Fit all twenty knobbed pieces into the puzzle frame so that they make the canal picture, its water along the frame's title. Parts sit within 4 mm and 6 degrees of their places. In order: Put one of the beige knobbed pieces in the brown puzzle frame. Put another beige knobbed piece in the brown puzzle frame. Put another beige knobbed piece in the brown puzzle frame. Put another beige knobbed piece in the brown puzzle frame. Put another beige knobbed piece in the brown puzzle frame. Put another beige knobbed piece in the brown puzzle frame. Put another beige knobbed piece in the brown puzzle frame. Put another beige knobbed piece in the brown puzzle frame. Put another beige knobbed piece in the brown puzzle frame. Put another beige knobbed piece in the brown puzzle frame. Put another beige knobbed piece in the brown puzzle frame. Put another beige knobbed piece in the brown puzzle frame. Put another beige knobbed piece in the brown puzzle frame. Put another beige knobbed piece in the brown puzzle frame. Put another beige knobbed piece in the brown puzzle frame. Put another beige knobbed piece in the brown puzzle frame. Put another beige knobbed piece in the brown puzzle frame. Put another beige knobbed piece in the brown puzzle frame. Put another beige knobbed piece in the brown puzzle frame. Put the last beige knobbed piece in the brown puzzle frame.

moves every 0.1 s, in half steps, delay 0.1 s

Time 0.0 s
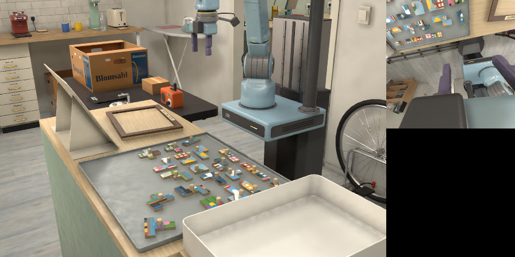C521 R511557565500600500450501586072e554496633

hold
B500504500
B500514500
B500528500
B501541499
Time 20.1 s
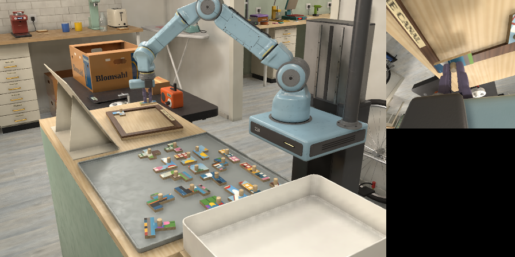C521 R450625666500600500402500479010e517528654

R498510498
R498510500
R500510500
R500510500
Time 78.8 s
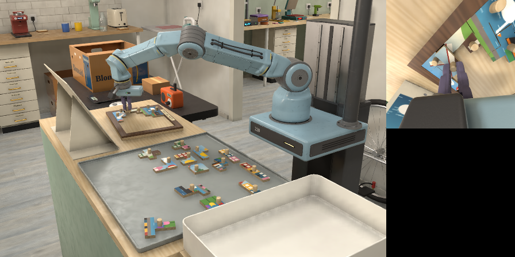C521 R428628651504599511599497486011e498556615

R500506500504500487500
R500508498
R500508498
hold
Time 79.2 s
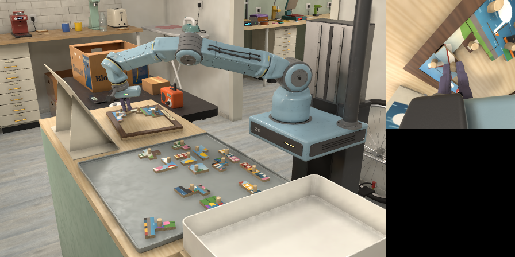C521 R428629651512598513598489485011e496562617

hold
R498500500
hold
R498500498
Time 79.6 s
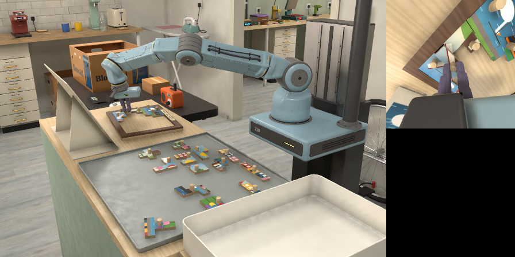C521 R427630651512598513598490486011e496562617

R500500500497500507500
R500502502493500519500
R502504502493500519500
R502506502496500511500
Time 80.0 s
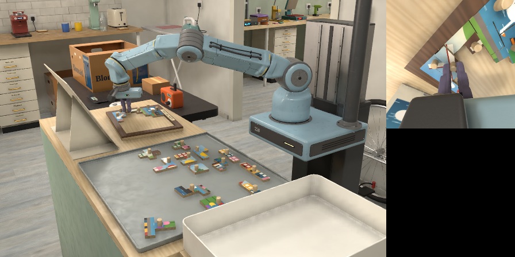C521 R427630651503599510599499486011e498557615

R498508502
R498504502
hold
R500502500
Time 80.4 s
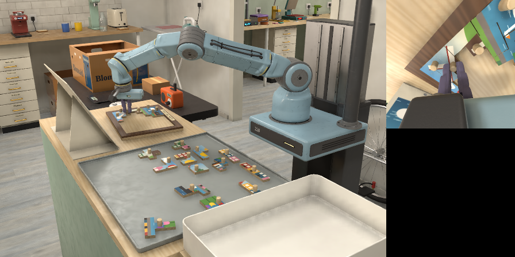C521 R427631652501600509599500486011e498556615

hold
hold
R500502500500500500510
hold
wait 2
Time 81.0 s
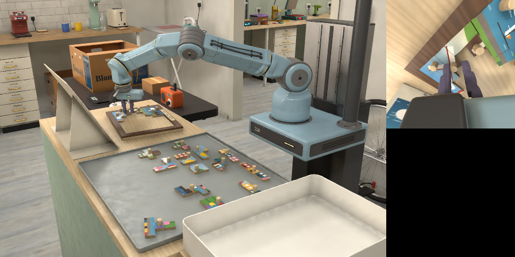C521 R427632652501600509599500486021e498557615

R500490500
R500476500
R501460494
R505448481498496500500
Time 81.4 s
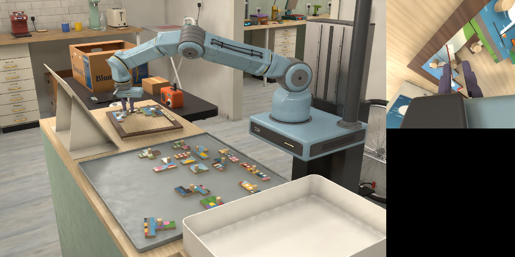C521 R427627651501600509599500486021e499554615

R515450453496492499500
R526466421494488499500
R532486396494486501500
R534494389494484501500
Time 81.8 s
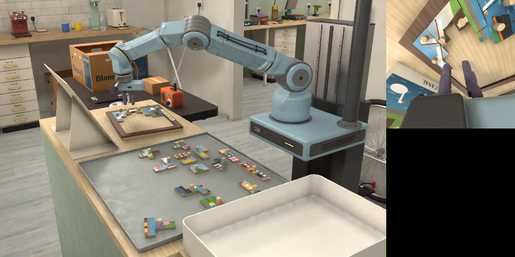C521 R431620639501600506600500493021e503547609

R537498391496484499500e537468431
R535500393496484499500e536476433
R534500389496484499500
R535500393496484499500
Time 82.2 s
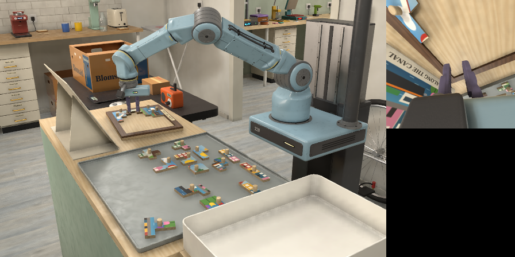C521 R440619612500600502600500506021e513538591

R535500393496484501500
R537500391498484500500
R536500389500484500500
R535500391500484500500
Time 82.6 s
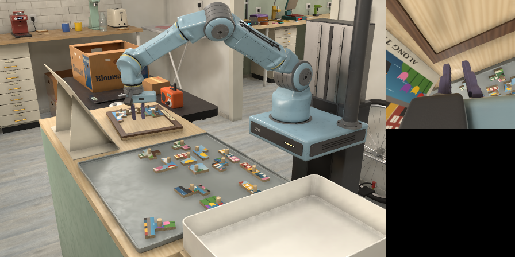C521 R447619591500600500599500517021e519535583

R535500393500484498500
R537500391500482498500
R533504395500484500500
R532508401500484500500
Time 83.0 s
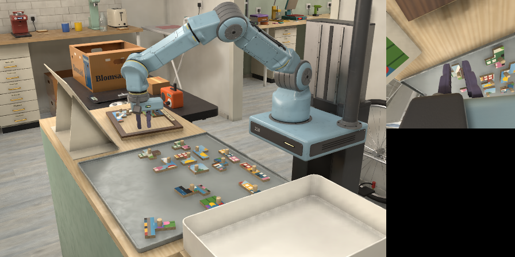C521 R454619568500600500596500529021e527534572

R527516419500484500500
R521526440498484500500
R514530459498486500500
R505528479500488500500
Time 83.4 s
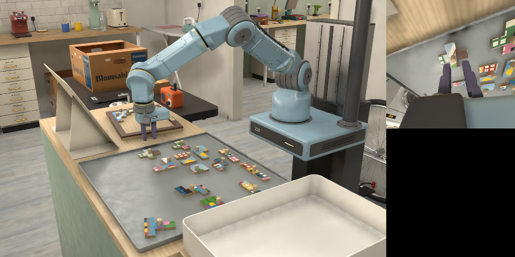C521 R460624552500600500592500540021e532536565

R501522492
R500516498
R502508500
hold
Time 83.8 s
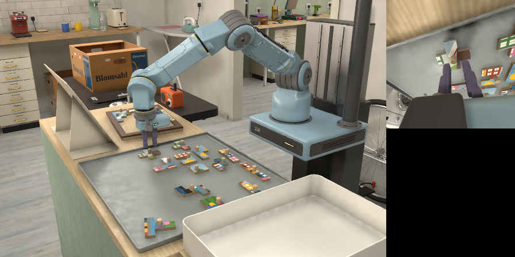C521 R460628550500600500590500544021e531539563

R500500500
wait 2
R498510500500498500500
R498518500
R498522500
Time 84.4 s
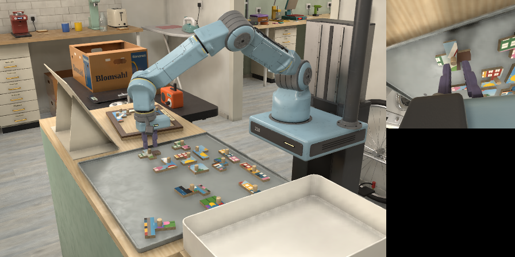C521 R460630550500600500590500544021e531540563

R500518500
R500514502
R502508502
hold
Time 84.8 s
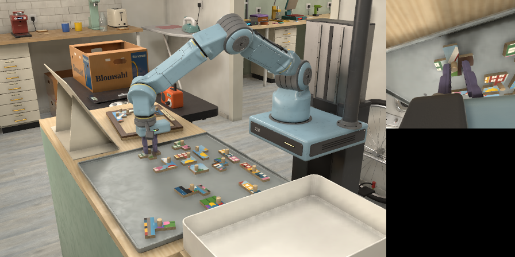C521 R460633550500600500590500544021e530542562

hold
hold
R500500500500500500479
hold
hold
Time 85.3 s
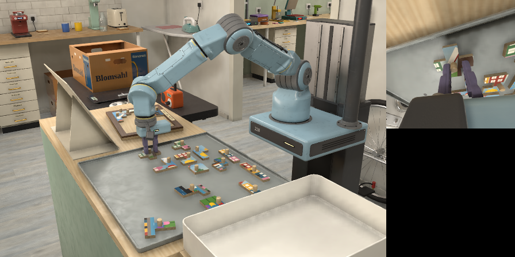C521 R460633550500600500590500544019e530542562

hold
hold
hold
R500484500
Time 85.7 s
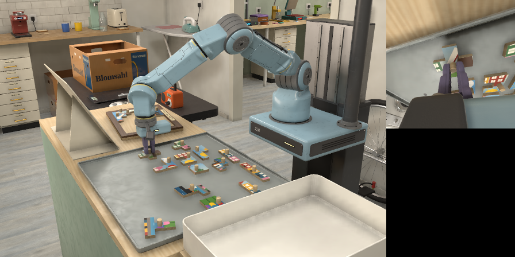C521 R460633550500600500590500544011e530542562

R498468502
R496450513500492500500
R493444532500484500500
R484450563500474500500
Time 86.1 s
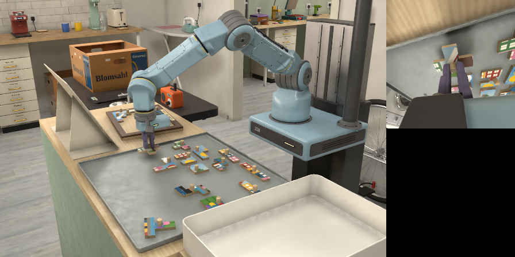C521 R460627551500600500589500546011e531538564

R479468593500464498500
R473484608500456498500
R475494609500456500500e472480563
R474500612500454500500
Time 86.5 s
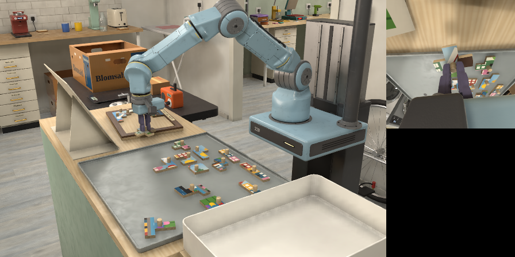C521 R456619569500600500574500567011e527530576

R474502612500454500500
R474498612500456500500
R476498611502456500500
R473500610502454500500
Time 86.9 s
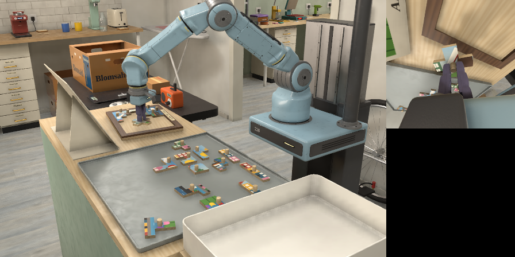C521 R450619593500600500547500588011e520527592

R473500610500454500500
R475500609500456500500
R475502609500456500500
R473502608500456500500
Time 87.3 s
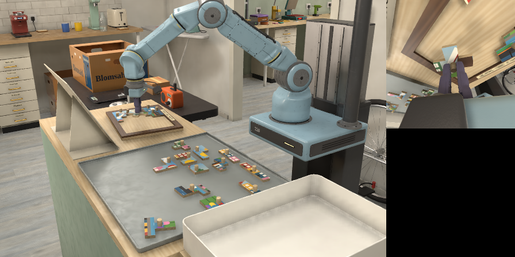C521 R444619617500600500515500599011e514528608

R474504604500456500500
R478508591500456500500
R484514574500458500500
R488522553500464500500
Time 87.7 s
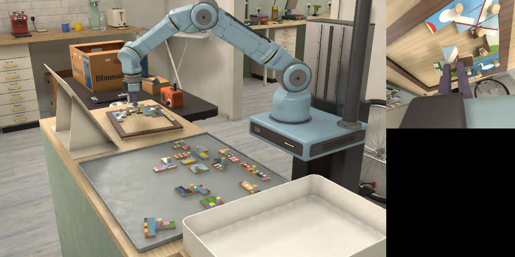C521 R439621641500600500478500597011e509533627

R493528532500474500500
R496528513
R499522504500496502500
R500516500
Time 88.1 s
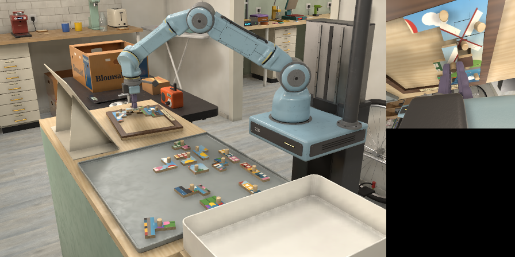C521 R437626647500600500463500593011e507536631

R500510500500500500500
hold
hold
hold
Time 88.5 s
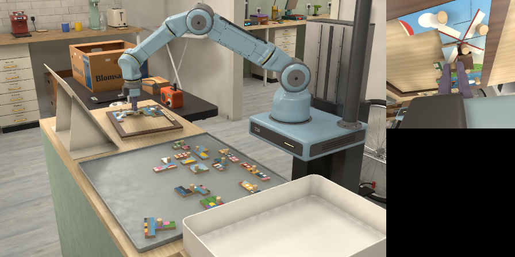C521 R437628647500600500462500593011e506537631

hold
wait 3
R500502498497500507500
R502502498493498517500
R502504500491498520500
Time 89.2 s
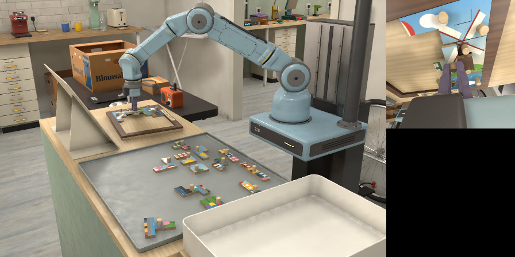C521 R437628647496600499462500593011e507536632

R500506500
R500510500
R500508498
hold
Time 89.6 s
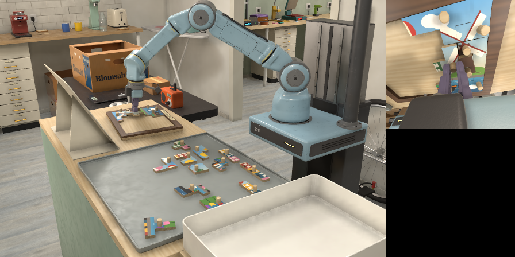C521 R437630647490599495461500592011e509534634

R502500500
R504500501
hold
R500500500502500500500
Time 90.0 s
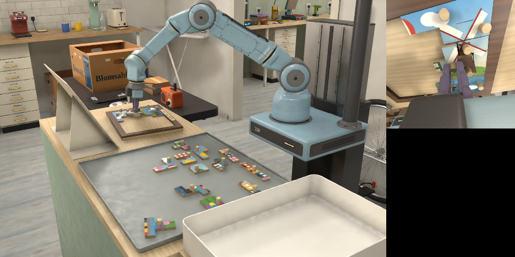C521 R438630647490599495461500592011e509534635

R498502500506500489500
R498506498509500478500
R496510501505500483500
R497508505
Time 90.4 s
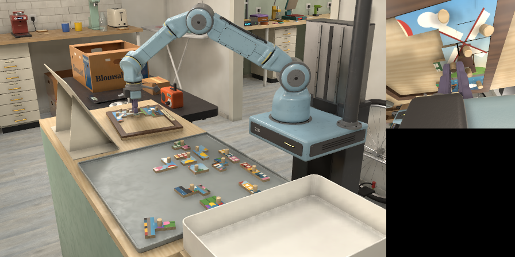C521 R437631647500600500461500592011e506538632

R499504504
R500504500
hold
hold
R500502500500500500510
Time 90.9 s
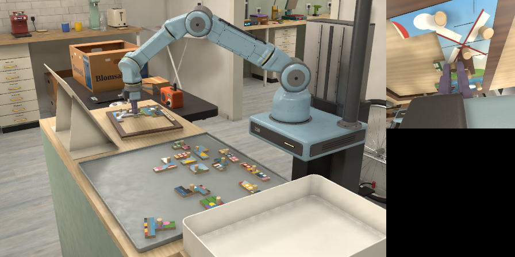C521 R437632647500600500461500592011e505539632

hold
hold
hold
R500492500
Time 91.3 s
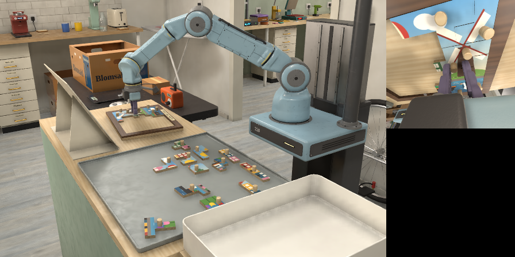C521 R437632647500600500461500592021e505539632

R500476498
R503460491
R509446480502502500500
R521450458502506500500
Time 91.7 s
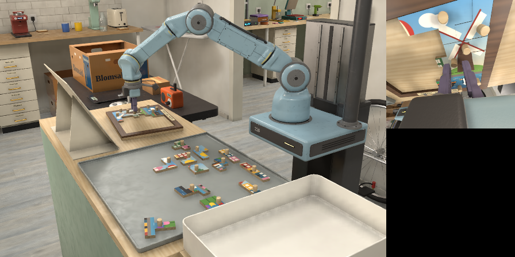C521 R437627647500600500462500592021e507536631

R536466425500508500500
R547484401500510500500e534456434
R553494388500510500500
R556498383500510500500
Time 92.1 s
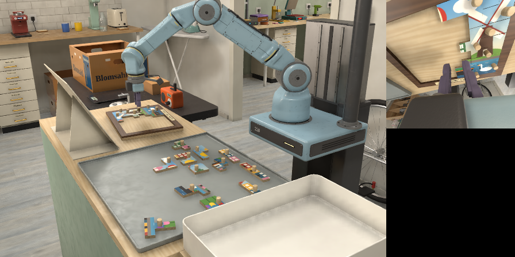C521 R444620632500600500467500594021e514527621

R556500385500510498500
R556500383500510498500
R556500383500510500500
R554500386500510500500
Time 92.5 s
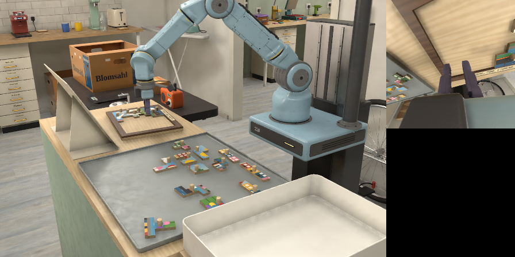C521 R457619607500600500474500597021e522520606

R556500381500510500500
R556500381500510500500
R556498383500512500500
R556500383500512500500
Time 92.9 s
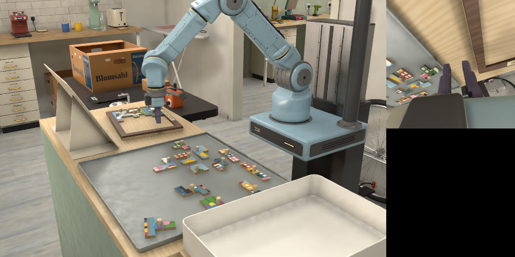C521 R470619579500600500483500599021e533516589

R556502383500510500500
R556500383500510500500
R554500386498510498500
R554500386498510498500
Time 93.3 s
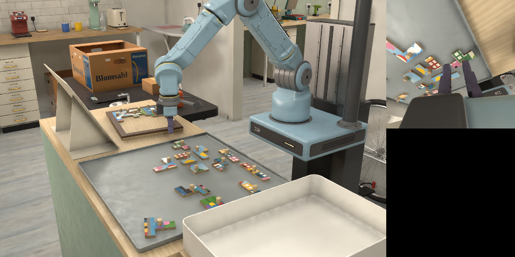C521 R481619556500600501490499600021e540517579

R556500383500510500500
R553502390500510500500e542522436
R547508403500510500500e537524443
R538516421500510500500
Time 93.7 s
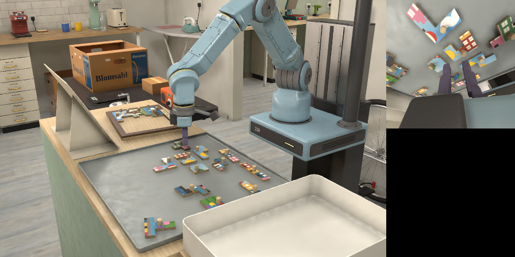C521 R493619531500600500498500600021e548521566

R529526441500510500500
R516530463498508500500
R509530480498506500500
R503522493500504500500
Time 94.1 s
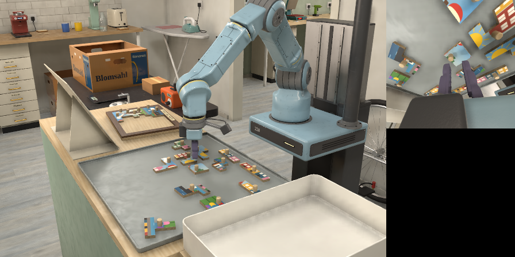C521 R499624518500600500505500600021e552526557

R500514498
R500508500
hold
hold
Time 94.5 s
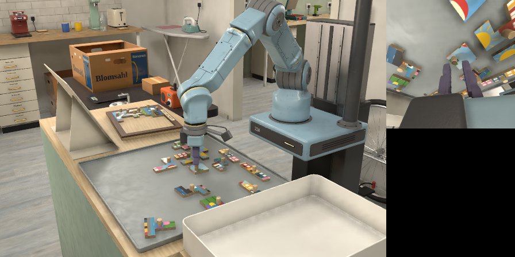C521 R499628517500600500507500600021e552528556

hold
R500510500
R502518500
R502522500
R500518500
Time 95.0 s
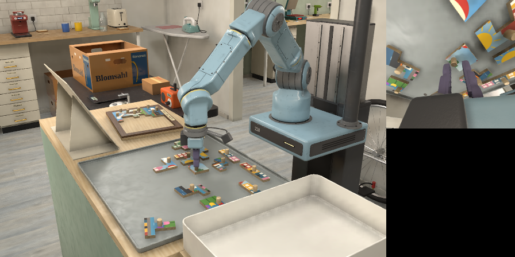C521 R500631517500600500507500600021e551530555

R500514502
R500510502
hold
hold
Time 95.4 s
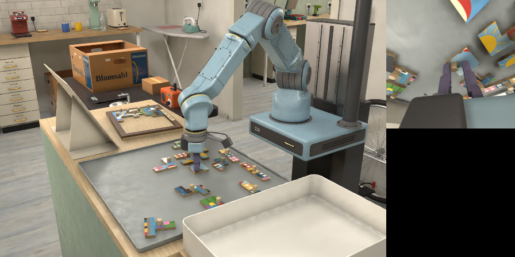C521 R500633517500600500507500600021e551531554

hold
R500500500500500500479
hold
hold
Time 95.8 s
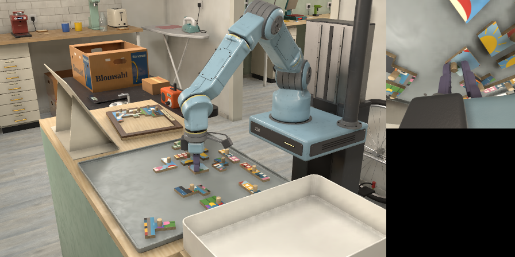C521 R500633517500600500507500600015e550531554

hold
hold
hold
R500484500
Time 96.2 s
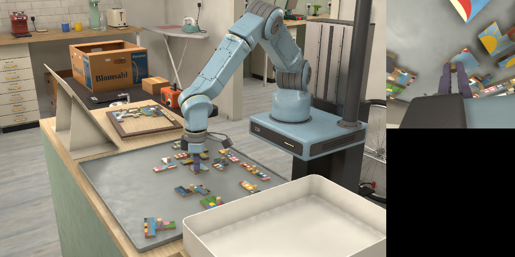C521 R500633517500600500507500600011e550531554

R498466502
R494450513500494500500
R484444529500486500500
R469452558500478500500
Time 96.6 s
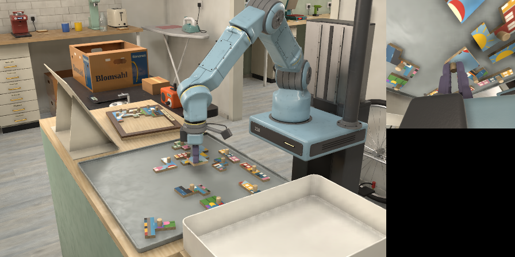C521 R499625519500600500504500600011e552527557

R453466585500470500500
R444484602500466500500
R443496607500464498500
R441500611500462500500
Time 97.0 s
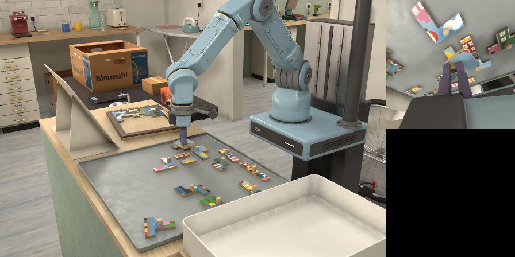C521 R489620538500600500481500598011e546520569

R441498611500464500500
R442500613502464500500
R439500611502464500500
R443500607500464500500
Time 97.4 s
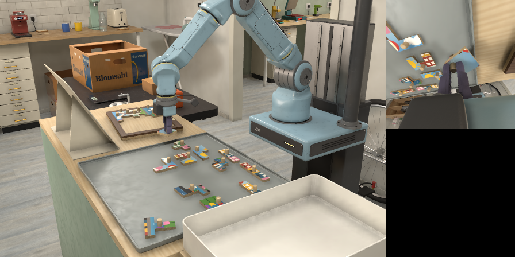C521 R474619565500600500452500588011e533517587

R443500609500464500500
R441500611500464500500
R441500609500464500500
R441500611500462500500
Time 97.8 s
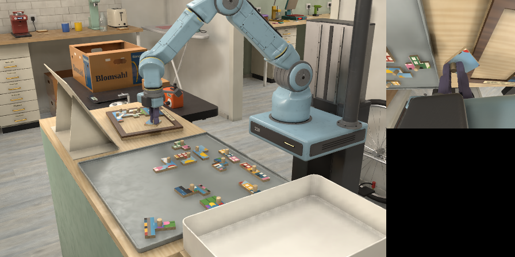C521 R463619586500600500432500574011e526518599

R439500611500462500500
R439500611500464500500e464524567
R441500609498464500500e466528566
R446502602500464500500
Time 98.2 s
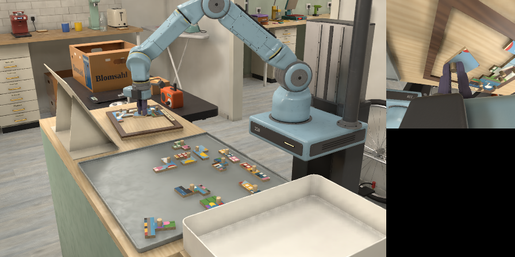C521 R450619610500600500415500552011e518522614

R449504598500462500500
R455508582500462502500
R465516569500466502500
R475524547500472500500
